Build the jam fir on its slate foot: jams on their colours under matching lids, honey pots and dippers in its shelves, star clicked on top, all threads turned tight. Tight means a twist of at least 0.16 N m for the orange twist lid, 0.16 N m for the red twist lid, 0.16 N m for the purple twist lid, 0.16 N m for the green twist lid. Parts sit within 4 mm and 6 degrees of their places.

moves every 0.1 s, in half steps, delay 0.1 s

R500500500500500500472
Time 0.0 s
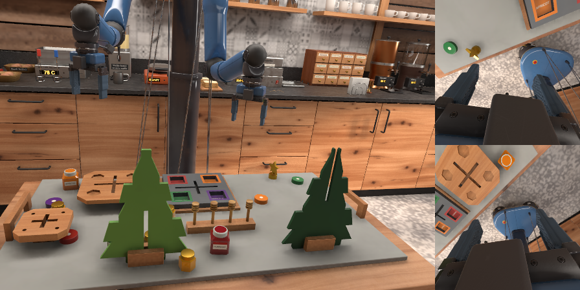C520 R401562508500600500406500533094e396518587 L531581535500600500406500533094e498545605

R488504510500506498500
R471510525501516496500
R453518546503528496500
R437526564505538497500
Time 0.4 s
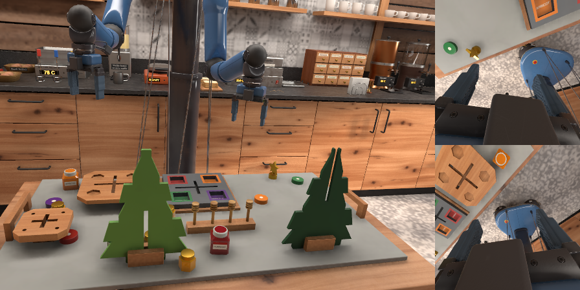C520 R395564513502600501410501545082e392522591 L531581535500600500406500533094e498545604

R434528571504540501500
R442528573503540505500 L500498502
R449528580500542512500
R450530586499542518500
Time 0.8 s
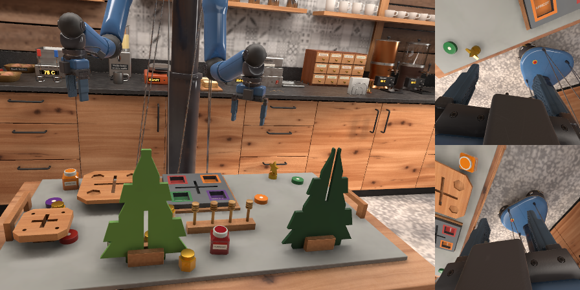C520 R382571530499600502429498570066e388533606 L531581535500600500406500533094e498545605

R452528595498544522500
R451526603495546526500
R452524607493546527500
R454520609493544525500
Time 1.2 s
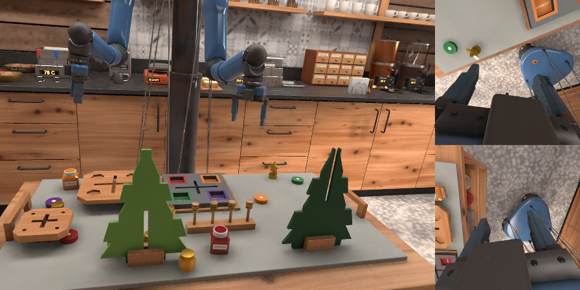C520 R371576552481598501458491590066e389542627 L531581535500600500406500533094e498545605

R457514610494544523500
R461512613494544523500
R463508613494540523500
R465506614492540521500
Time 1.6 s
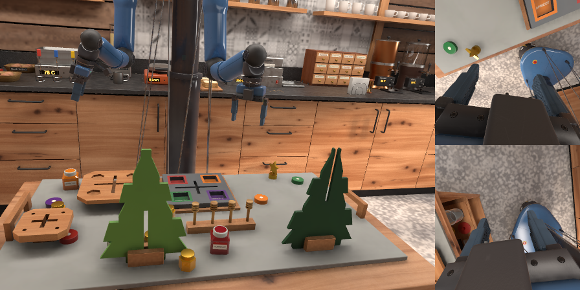C520 R363579574467594504487492599066e390545645 L531581535500600500406500533094e498545605

R470502610492538519500
R473500605493534517500
R479498584495526515500
R485498558496518511500
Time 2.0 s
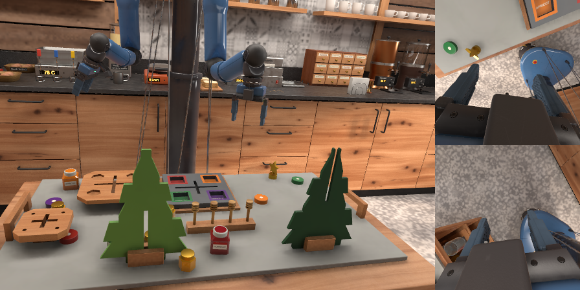C520 R357579597456590508515498599066e393545667 L531581535500600500406500533094e498545605

R492500531499510506500
hold
R500500500
R500500500500500500500
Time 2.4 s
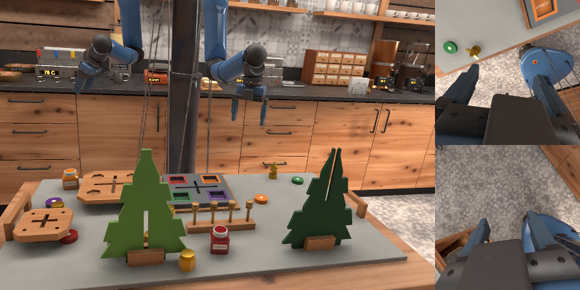C520 R355579603453588510521500598066e395543674 L531581535500600500406500533094e498545605

hold
hold
B501500502
B505499506
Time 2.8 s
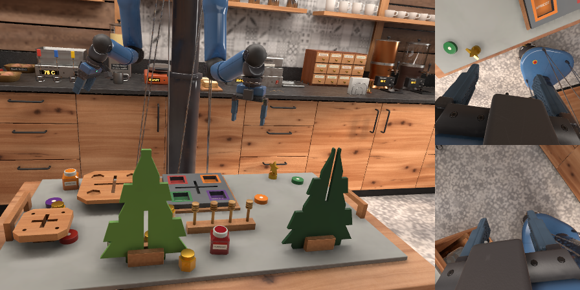C520 R355579603453588510521500598066e394543674 L531581535500600500406500533094e498545605

B510499511
R499500496 B516498516
B520498522
B524497527
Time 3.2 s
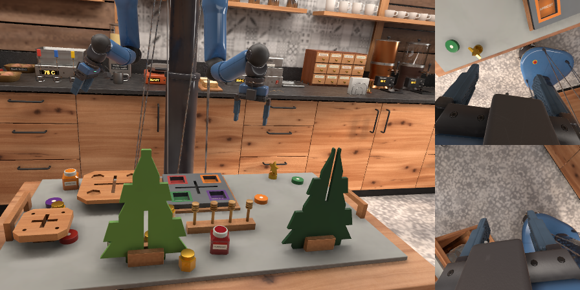C520 R355579593453588508517500599066e391543666 L534581534500600500404500529094e498545601

B528497531
B532496535
B535496539
B537496542
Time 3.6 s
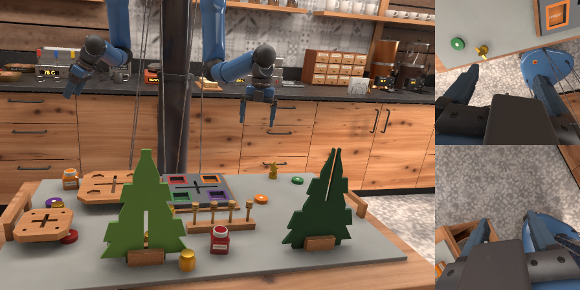C520 R356579571452588503506500600066e384543647 L540581531500600500402500518094e497545594

B539496544
B541496545
B542496546
B541496546
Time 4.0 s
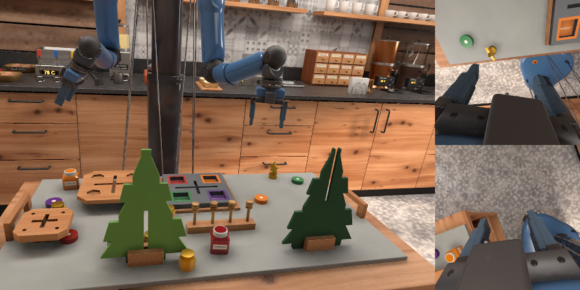C520 R360579546453588497494500600066e379543629 L548581529500600500400500506094e497545588

B540496545
B539496543
B538497542
B535497540
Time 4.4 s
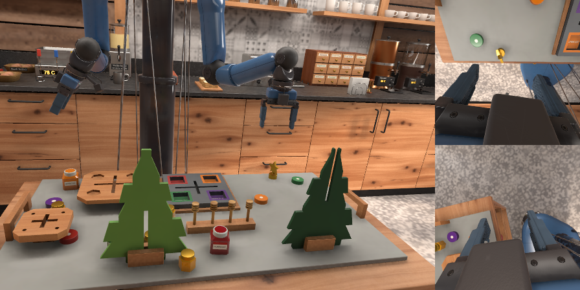C520 R370579515454588490479500598066e376543597 L558581527500600500400500491094e499545576

B532497537
B529496532
B525497528
B521497523
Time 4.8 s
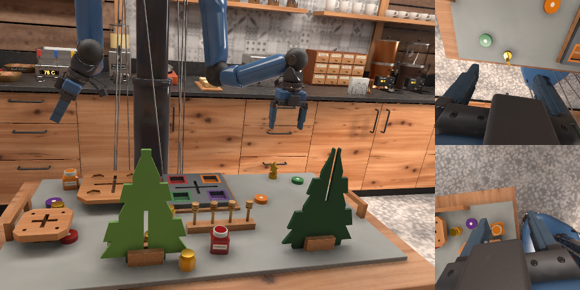C520 R378579497454588486470500595066e376543581 L564581527500600500402500482094e501545571

B516498518
B512498513
B506499508
hold
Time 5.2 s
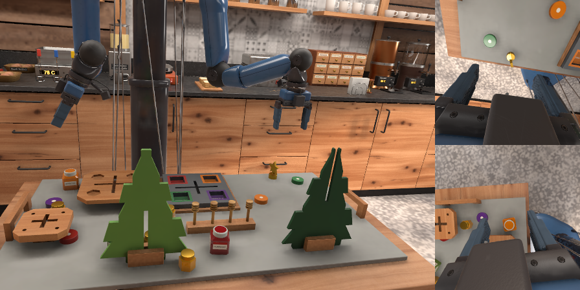C520 R383579488455588483465500594066e377543570 L568581527500600500403500477094e502545567

hold
hold
hold
hold
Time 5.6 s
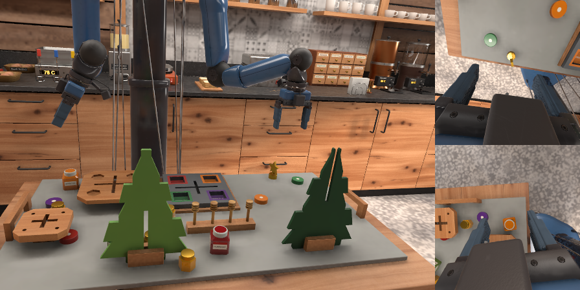C520 R383579489455588483465500594066e377543570 L568581528500600500403500477094e502545568

hold
R501502499 L501502499
R500510500e500512500 L500510500e500512500
R499524501e500526500 L499524501e500526500
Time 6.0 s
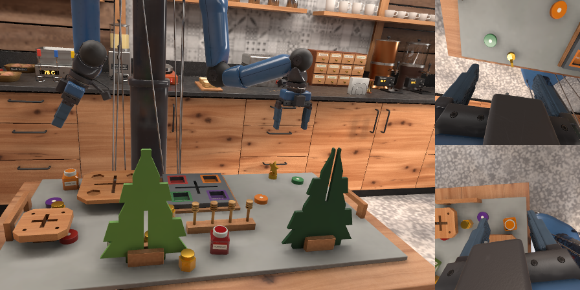C520 R383580488455588483465500594066e377543570 L568582527500600500403500477094e502545568

R499538501e500538500 L499538501e500538500
R500548500e499542501 L500548500e499542501
R500552500e499542501 L500550500e499542501
R500544500e499540501 L500544500e499540501
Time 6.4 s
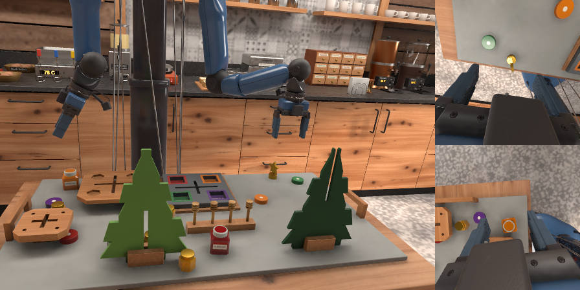C520 R383590488455588483465500594066e377553570 L568592527500600500403500477094e502555568

R500538500e500540500 L500540500e500540500
R500540500e500540500 L500540500e500540500
R500540500e500540500 L500538500e500540500
R500538500e500540500 L500538500e500540500
